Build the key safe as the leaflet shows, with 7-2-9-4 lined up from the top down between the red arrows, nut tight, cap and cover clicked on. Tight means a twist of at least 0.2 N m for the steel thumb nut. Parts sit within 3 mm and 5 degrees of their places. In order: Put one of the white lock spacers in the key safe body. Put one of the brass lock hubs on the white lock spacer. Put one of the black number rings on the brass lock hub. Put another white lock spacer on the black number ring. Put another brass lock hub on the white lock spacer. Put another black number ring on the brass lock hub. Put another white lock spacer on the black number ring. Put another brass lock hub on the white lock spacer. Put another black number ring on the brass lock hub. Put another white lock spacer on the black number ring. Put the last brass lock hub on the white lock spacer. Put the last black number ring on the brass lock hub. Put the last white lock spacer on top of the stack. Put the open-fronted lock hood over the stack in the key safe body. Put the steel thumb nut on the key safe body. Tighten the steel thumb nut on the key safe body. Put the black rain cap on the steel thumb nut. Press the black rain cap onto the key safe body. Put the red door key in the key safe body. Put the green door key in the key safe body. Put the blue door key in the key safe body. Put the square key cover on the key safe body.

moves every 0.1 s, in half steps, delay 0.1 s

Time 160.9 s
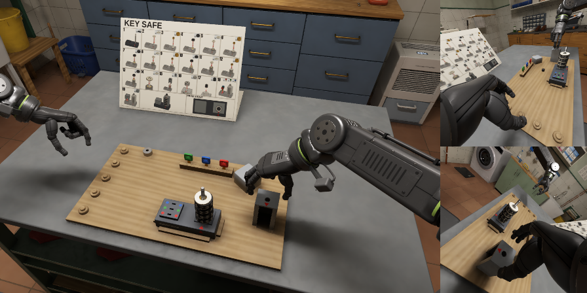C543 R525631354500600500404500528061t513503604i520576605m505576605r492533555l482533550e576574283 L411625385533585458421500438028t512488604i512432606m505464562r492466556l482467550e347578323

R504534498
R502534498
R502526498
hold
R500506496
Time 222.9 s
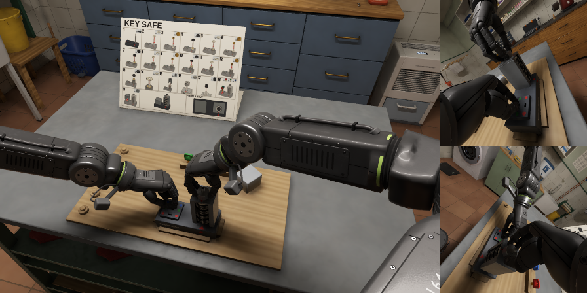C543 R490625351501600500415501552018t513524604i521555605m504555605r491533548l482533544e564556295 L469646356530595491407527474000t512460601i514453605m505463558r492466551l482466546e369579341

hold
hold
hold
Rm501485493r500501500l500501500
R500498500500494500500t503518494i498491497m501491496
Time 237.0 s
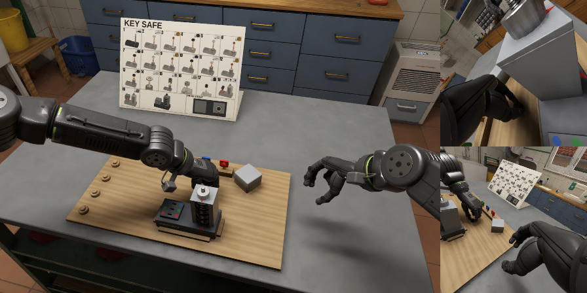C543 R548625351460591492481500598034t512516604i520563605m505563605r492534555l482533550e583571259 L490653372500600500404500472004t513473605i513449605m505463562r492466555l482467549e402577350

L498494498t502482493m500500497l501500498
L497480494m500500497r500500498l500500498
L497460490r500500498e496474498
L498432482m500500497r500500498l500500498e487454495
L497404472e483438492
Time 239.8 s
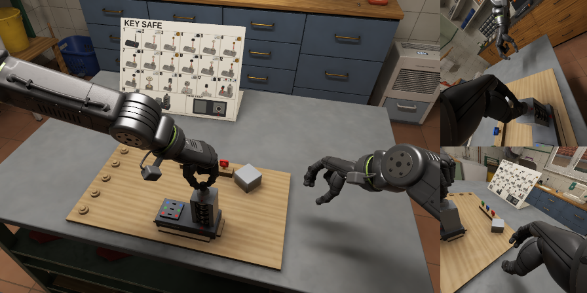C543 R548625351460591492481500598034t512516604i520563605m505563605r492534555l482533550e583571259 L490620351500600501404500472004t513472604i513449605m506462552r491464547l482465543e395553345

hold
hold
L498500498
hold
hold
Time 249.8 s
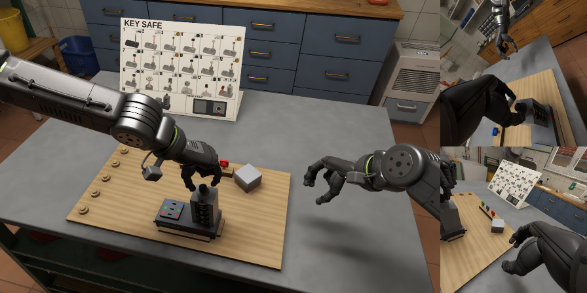C543 R548625351460591492481500598034t512516604i520563605m505563605r492534555l482533550e583571259 L490619351500600500404500473018t512482605i513439605m505464562r492466555l482467549e396552345

L504488524504510500500
L513498551506520501500
L522520582510532501500
L529548610514540503500
L530570626516546500500
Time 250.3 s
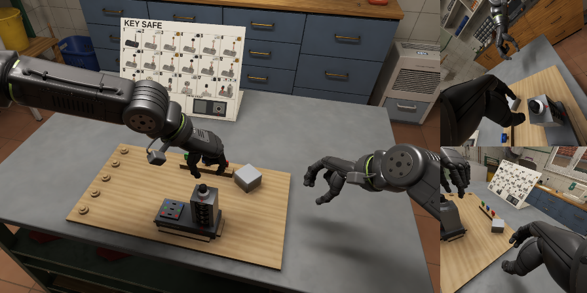C543 R548625351460592492481500598034t512516604i520563605m505563605r492534555l482533550e583571259 L494621363499600505401500488018t512482605i513439605m505463562r492466555l482467549e399560347

L533580631518548500500e566622522
L530578622516546498500e577610510
L524570604516540496500
L518554577512530497500
L511536549510520497500
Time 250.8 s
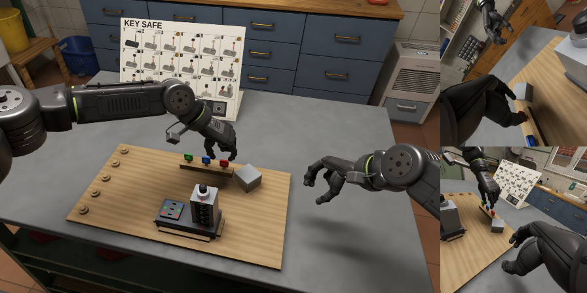C543 R548625351460592492481500598034t512516604i520563605m505563605r492534555l482533550e583571259 L500636388503599514402500520018t512482605i513439605m505463562r492466555l482467549e414581350

L505520528
hold
hold
hold
hold
hold
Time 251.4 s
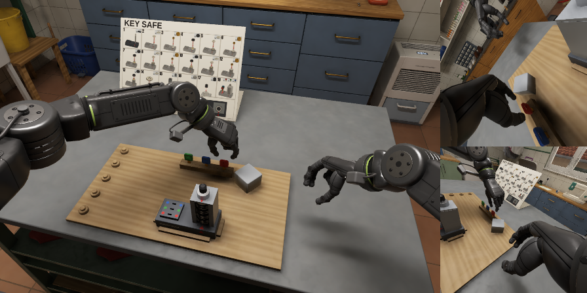C543 R548625351460591492481500598034t512516604i520563605m505563605r492534555l482533550e583571259 L501638391504599517403500524018t512482605i513439605m505463562r492466555l482467549e418585349

L496504498500502500500
L496512498
L494524499
L496532498
L496530498
L498524498
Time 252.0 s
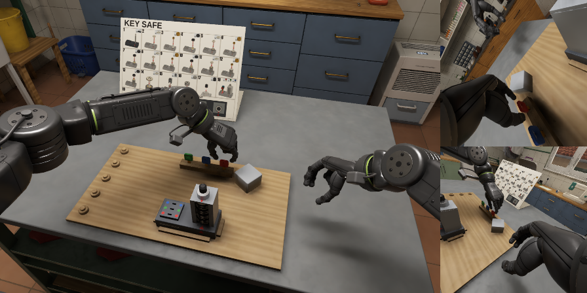C543 R548625351460592492481500598034t512516604i520563605m505563605r492534555l482533550e583571259 L501643392504599516403500525018t512482605i513439605m505463562r492466555l482467549e418588349

L498512498
hold
hold
hold
L496500498
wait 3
Lt500496500i500503500
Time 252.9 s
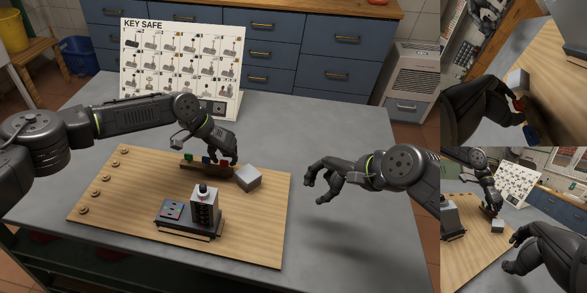C543 R548625351460591492481500598034t512516604i520563605m505563605r492534555l482533550e583571259 L501645392504599517403500525018t512482605i513439605m505463562r492466555l482467549e419589349

Lt500494500i500505500
Lt500494500i500505500
Lt500495500i500505500
Lt500499500i500501500
Lt501494498i501507498m500500499
Lt501488496i502512496m500500497r500500497l501500498
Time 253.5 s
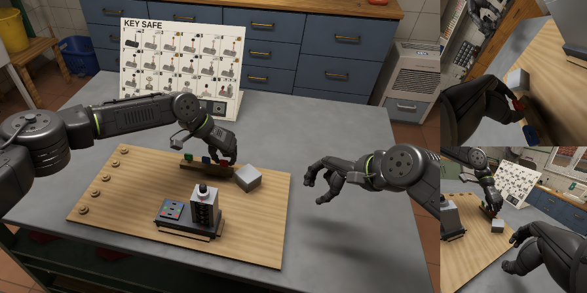C543 R548625351460591492481500598034t512516604i520563605m505563605r492534555l482533550e583571259 L501645392504599517403500525012t512477605i512443606m505463562r492466555l482467549e419589349

Lt501485495i502515495
Lm500500497
L498494496t502485496m500500497r500500498l500500498
L498488496r500500498
L498480498m500500497r500500498l500500498
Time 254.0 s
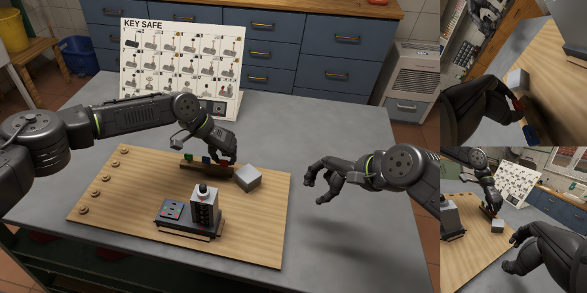C543 R548625351460591492481500598034t512516604i520563605m505563605r492534555l482533550e583571259 L501645392504599516403500525010t512476604i513445605m505463558r492466552l482467547e419589349

L498474498
L498468498t501485495m500500497r500500498l501499498
L496466496
L493468493
L489472487m500499499r500499498l500499499e484480504
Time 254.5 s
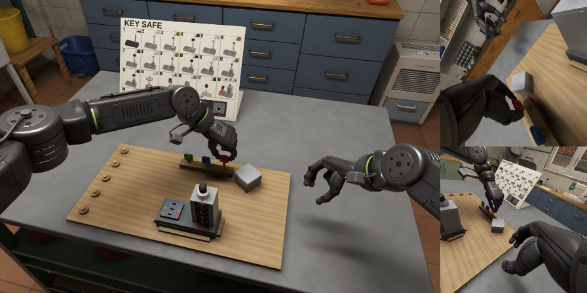C543 R548625351460591492481500598034t512516604i520563605m505563605r492534555l482533550e583571259 L501640391504599517403500525009t513476604i512445605m506463554r492466549l483466544e417586349

L473466469e454468506
L457460446e424458507
L434452418e396452504
L418454398t501486496m500500499r499499499l499500499e381448496
L408456384e378446486
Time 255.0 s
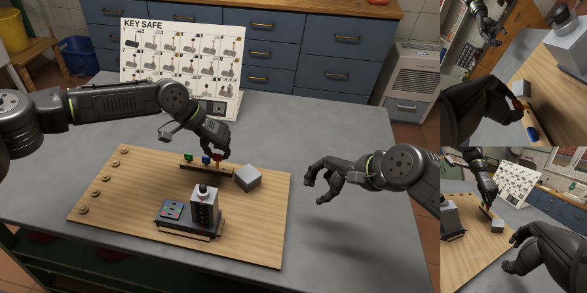C543 R548625351460591492481500598034t512516604i520563605m505563605r492534555l482533550e583571259 L493632382504598517403500524010t513476604i512445605m506462553r492465548l482465543e401577350

L408460380e385446477
L410480382498500500500
L415500390
L429526409
L447542431
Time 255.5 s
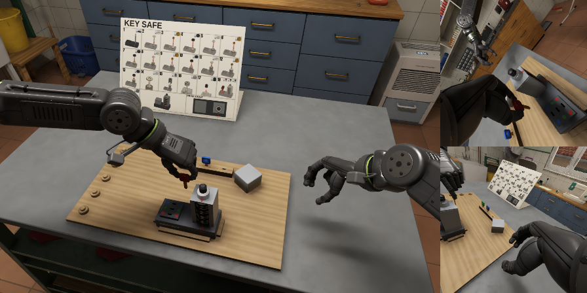C543 R548625351460591492481500598034t512516604i520563605m505563605r492534555l482533550e583571259 L475627359505598518403500524010t513476604i512445605m506462552r491464547l481465543e378569345

L468542457
L482534476
L493520489
hold
hold
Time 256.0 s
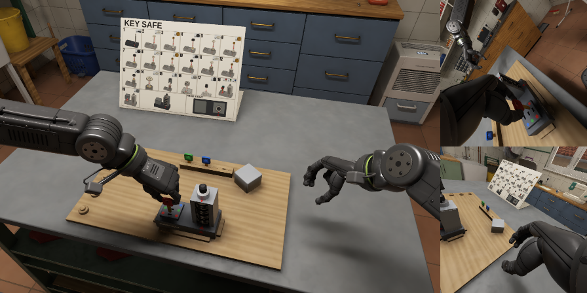C543 R548625351460591492481500598034t512516604i520563605m505563605r492534555l482533550e583571259 L470634352504598517403500524010t513476604i512445605m506462552r491464547l481465543e375571343

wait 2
L496500498
L496502498498500500500
L494506499
L494510501
L496518500
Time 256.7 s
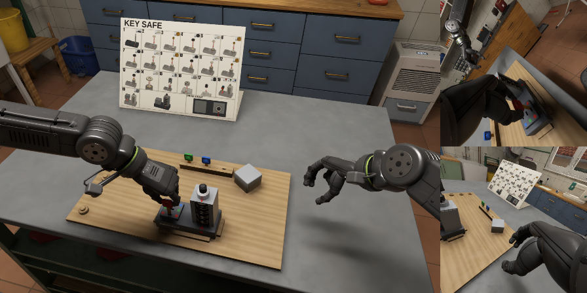C543 R548625351460592492481500598034t512516604i520563605m505563605r492534555l482533550e583571259 L469635352504599516403500524010t513476604i512445605m506462552r491464547l481465543e374572343

L498522498
L498528498e506508503
L498528496
L498524498
L498518498
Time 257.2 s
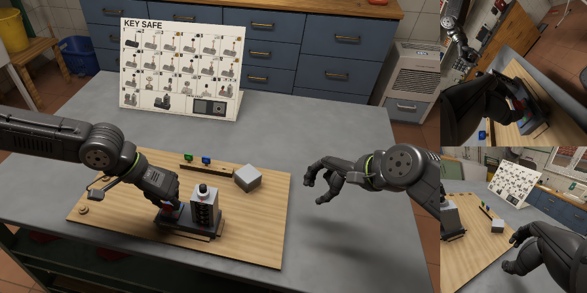C543 R548625351460592492481500598034t512516604i520563605m505563605r492534555l482533550e583571259 L469641352504599516403500524010t513476604i512445605m506462552r491464547l481465543e375574344

Lt500486496
hold
hold
hold
Lt500493498i501507498
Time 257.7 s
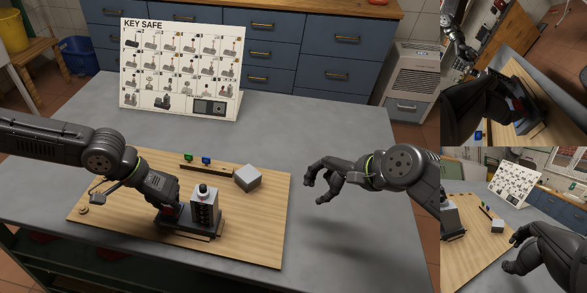C543 R548625351460592492481500598034t512516604i520563605m505563605r492534555l482533550e583571259 L469642352504599516403500524010t512476604i512445605m506462552r491464547l481465543e375575344

Lt501500500i500501500
Lt500501500i500499500
Lt500502500i500499500
Lt500502500i500498500
Lt500503500i500497500
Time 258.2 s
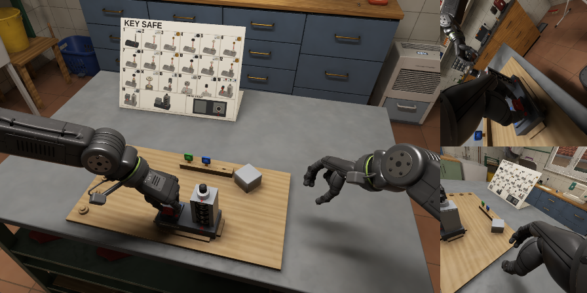C543 R548625351460592492481500598034t512516604i520563605m505563605r492534555l482533550e583571259 L469642352504599516403500524013t512478604i512442605m506462552r491464547l481465543e375575344

Li500497500
Lt500503500m500501504r500500502l501501503
Lm500501505r500501503
Lr500502506l501501505
Lt501501500m500500505l500501503
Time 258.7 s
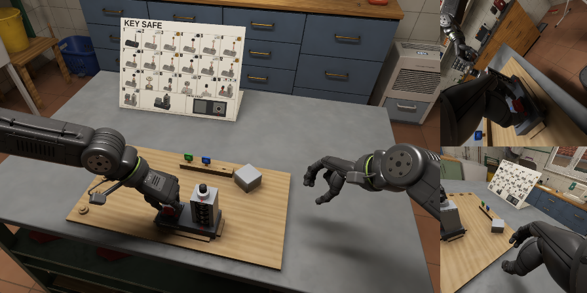C543 R548625351460592492481500598034t512516604i520563605m505563605r492534555l482533550e583571259 L469642352504599516403500524018t512481604i512439605m506464556r491465549l482466545e375575344

Lm500500505r500500503
L500492498r500500502l500500501
L500484498l501500501
L500468502m500500501r500500502
L501450512l501500501
